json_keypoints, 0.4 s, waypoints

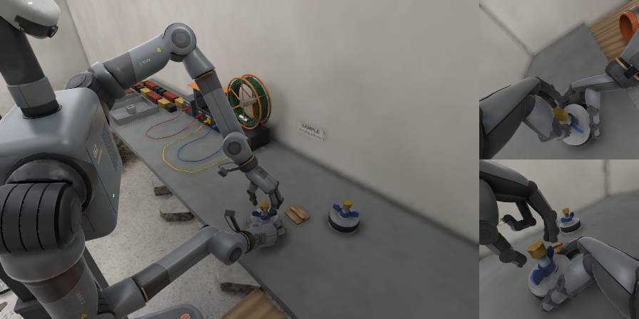R 514 13 879, 30 78 -55, 94 -35 1, 89, tips 17 -8 123, 28 96 125, 6 98 125, -14 43 56. L 515 26 956, -1 0 -100, -71 70 1, 46, tips 17 -16 123, 26 -78 125, 6 -78 125, -13 -40 67. Base. Camera 286 -588 1595, 21 80 -57, 96 -29 -6
{"right": {"points": [478.3, -81.1, 945.4, 463.0, 31.6, 879.0, 564.7, -6.6, 879.7], "thumb": [16.6, -8.3, 123.3], "index": [28.1, 95.8, 124.8], "middle": [5.6, 97.9, 125.5], "ring": [-13.6, 42.8, 56.1]}, "left": {"points": [516.7, 25.5, 1076.3, 491.8, 48.8, 956.7, 538.3, 2.7, 956.0], "thumb": [17.1, -15.8, 123.2], "index": [26.3, -77.7, 124.9], "middle": [5.6, -78.0, 124.6], "ring": [-13.1, -40.3, 66.5]}, "base": [0.0, 0.0, 0.000]}

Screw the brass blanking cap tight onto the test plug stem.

{"right": {"points": [478.9, -81.3, 944.0, 470.0, 28.9, 877.7, 558.0, -4.3, 877.4], "thumb": [19.7, 20.7, 127.3], "index": [31.1, 79.0, 126.6], "middle": [0.6, 83.9, 124.9], "ring": [-13.4, 42.4, 56.4]}, "left": {"points": [518.0, 26.1, 1077.0, 485.5, 33.7, 957.1, 549.9, 19.0, 956.9], "thumb": [17.4, -16.0, 123.1], "index": [26.5, -77.8, 124.9], "middle": [5.6, -78.6, 124.7], "ring": [-13.3, -40.2, 66.6]}}
